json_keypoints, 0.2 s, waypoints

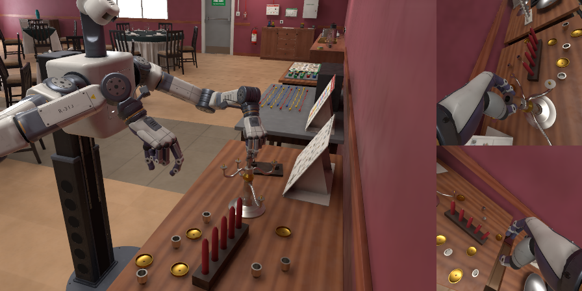R 470 -330 375, 0 0 -100, 100 1 0, 47, tips 15 16 125, 24 78 125, 6 78 126, -10 41 66, -21 39 60. L 600 107 243, 0 0 -100, -50 87 0, 17, tips 15 -28 125, 24 -60 126, 6 -61 126, -10 -43 56, -22 -42 51. Base. Camera 842 -1004 769, -29 87 -40, 95 32 2
{"right": {"points": [469.8, -330.1, 495.2, 436.3, -330.4, 375.2, 503.3, -329.8, 375.2], "thumb": [15.0, 15.8, 124.5], "index": [23.6, 77.6, 125.3], "middle": [6.0, 78.0, 125.6], "ring": [-9.6, 40.6, 66.3], "little": [-21.0, 38.6, 60.0]}, "left": {"points": [599.6, 107.3, 363.0, 590.4, 123.4, 243.0, 609.0, 91.2, 243.1], "thumb": [14.8, -28.5, 124.5], "index": [24.0, -59.9, 125.6], "middle": [6.2, -61.4, 125.8], "ring": [-10.5, -42.7, 55.8], "little": [-22.0, -41.8, 50.8]}, "base": [0.0, 0.0, 0.000]}

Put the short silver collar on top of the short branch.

{"right": {"points": [469.7, -330.2, 495.2, 436.1, -330.4, 375.2, 503.3, -329.8, 375.2], "thumb": [15.1, 15.9, 124.5], "middle": [5.9, 77.9, 125.5], "ring": [-9.6, 40.7, 66.5], "little": [-21.2, 39.1, 59.5]}, "left": {"points": [598.9, 106.5, 352.0, 593.6, 116.1, 232.0, 604.7, 96.8, 232.0], "thumb": [15.3, -43.5, 120.5], "index": [22.7, -53.2, 123.5], "middle": [5.9, -53.4, 122.4], "ring": [-9.8, -42.2, 55.6], "little": [-21.6, -41.8, 50.8]}, "base": [0.0, -0.1, 0.000]}
